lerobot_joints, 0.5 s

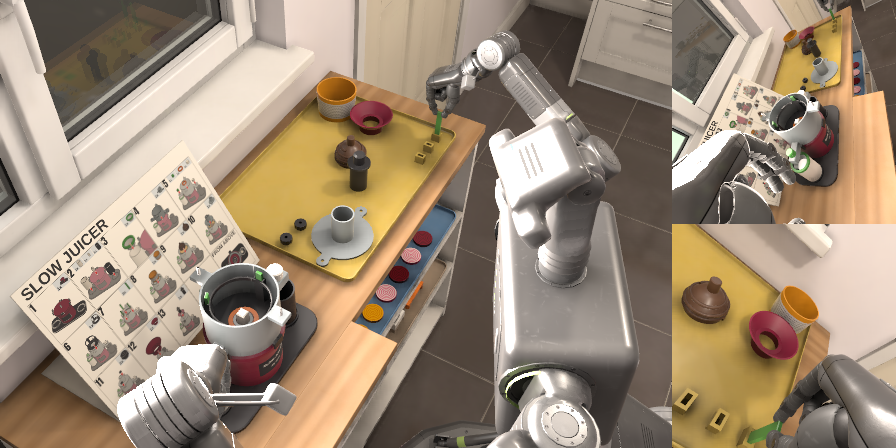R joints 139 134 -97 100 73 -82 -13, 190 -685 892, 0 0 -100, 91 -40 0, 0, tips 15 35 124, 16 56 126, 6 44 69, -10 40 61, -21 40 55. L joints 102 49 -48 81 114 -107 -32, 459 259 1154, 0 0 -100, -20 98 0, 32, tips 15 -23 124, 24 -70 125, 6 -70 125, -10 -40 66, -22 -39 59. Torso joints 220. Base. Camera 261 667 1957, 8 -67 -74, -99 -13 0
{"right_j1.pos": 138.7, "right_j2.pos": 133.5, "right_j3.pos": -96.6, "right_j4.pos": 100.3, "right_j5.pos": 72.7, "right_j6.pos": -82.2, "right_j7.pos": -12.7, "right_grip.pos": 0, "right_thumb_x.pos": 15.0, "right_thumb_y.pos": 34.6, "right_thumb_z.pos": 124.0, "right_index_x.pos": 16.0, "right_index_y.pos": 56.0, "right_index_z.pos": 125.6, "right_middle_x.pos": 6.1, "right_middle_y.pos": 44.0, "right_middle_z.pos": 68.6, "right_ring_x.pos": -9.6, "right_ring_y.pos": 40.0, "right_ring_z.pos": 60.8, "right_little_x.pos": -20.7, "right_little_y.pos": 39.6, "right_little_z.pos": 55.0, "left_j1.pos": 102.0, "left_j2.pos": 49.2, "left_j3.pos": -48.0, "left_j4.pos": 81.3, "left_j5.pos": 113.7, "left_j6.pos": -106.8, "left_j7.pos": -31.6, "left_grip.pos": 33, "left_thumb_x.pos": 15.0, "left_thumb_y.pos": -23.4, "left_thumb_z.pos": 124.1, "left_index_x.pos": 23.9, "left_index_y.pos": -69.9, "left_index_z.pos": 125.2, "left_middle_x.pos": 6.4, "left_middle_y.pos": -70.0, "left_middle_z.pos": 124.9, "left_ring_x.pos": -10.0, "left_ring_y.pos": -40.2, "left_ring_z.pos": 66.0, "left_little_x.pos": -21.7, "left_little_y.pos": -39.4, "left_little_z.pos": 59.5, "t1.pos": 220.3, "forward.pos": 0.0, "left.pos": 0.0, "turn_left.pos": 0.0}

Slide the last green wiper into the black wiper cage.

{"right_j1.pos": 137.3, "right_j2.pos": 129.1, "right_j3.pos": -91.2, "right_j4.pos": 109.4, "right_j5.pos": 76.5, "right_j6.pos": -89.9, "right_j7.pos": -3.8, "right_grip.pos": 0, "right_thumb_x.pos": 16.9, "right_thumb_y.pos": 48.4, "right_thumb_z.pos": 119.5, "right_index_x.pos": 19.0, "right_index_y.pos": 42.3, "right_index_z.pos": 120.6, "right_middle_x.pos": 6.2, "right_middle_y.pos": 44.2, "right_middle_z.pos": 63.4, "right_ring_x.pos": -9.6, "right_ring_y.pos": 41.0, "right_ring_z.pos": 56.9, "right_little_x.pos": -21.2, "right_little_y.pos": 41.0, "right_little_z.pos": 51.4, "left_j1.pos": 101.8, "left_j2.pos": 49.2, "left_j3.pos": -48.0, "left_j4.pos": 81.4, "left_j5.pos": 113.7, "left_j6.pos": -106.6, "left_j7.pos": -31.7, "left_grip.pos": 33, "left_thumb_x.pos": 14.8, "left_thumb_y.pos": -23.5, "left_thumb_z.pos": 124.1, "left_index_x.pos": 23.9, "left_index_y.pos": -69.9, "left_index_z.pos": 125.2, "left_middle_x.pos": 6.4, "left_middle_y.pos": -70.0, "left_middle_z.pos": 124.9, "left_ring_x.pos": -10.1, "left_ring_y.pos": -40.2, "left_ring_z.pos": 66.2, "left_little_x.pos": -21.0, "left_little_y.pos": -39.4, "left_little_z.pos": 58.8, "t1.pos": 221.6, "forward.pos": 0.1, "left.pos": 0.0, "turn_left.pos": 0.0}
